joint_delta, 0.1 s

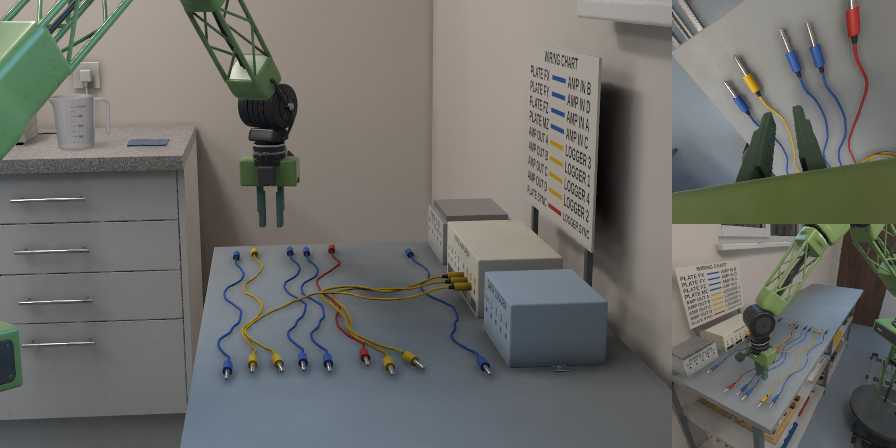R joints -15 49 92 0 39 -24, 908 219 68, 0 0 -100, 63 -78 0, 24. Torso joints 658. Base. Camera -434 -1349 538, 68 70 -22, 72 -70 -1

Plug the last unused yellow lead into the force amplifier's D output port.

R474518485507495441500 B500500500
